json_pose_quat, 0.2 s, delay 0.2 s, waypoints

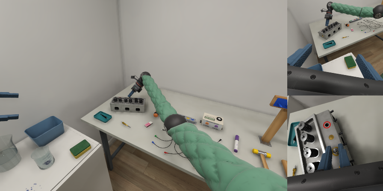R 1088 -96 86, 8 63 -78, 87 -43 -26, 17. L 687 417 328, 45 -81 -39, -88 -33 -33, 110. Camera 153 -14 636, 84 -18 -51, -21 -98 1
{"right": {"position": [1.088, -0.096, 0.086], "rotation": [0.270, -0.821, -0.462, -0.198], "gripper": 0.017}, "left": {"position": [0.687, 0.417, 0.328], "rotation": [0.189, 0.629, -0.546, 0.521], "gripper": 0.110}}

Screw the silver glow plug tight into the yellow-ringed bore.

{"right": {"position": [1.088, -0.097, 0.087], "rotation": [0.270, -0.820, -0.465, -0.197], "gripper": 0.000}, "left": {"position": [0.687, 0.417, 0.329], "rotation": [0.188, 0.628, -0.546, 0.521]}}
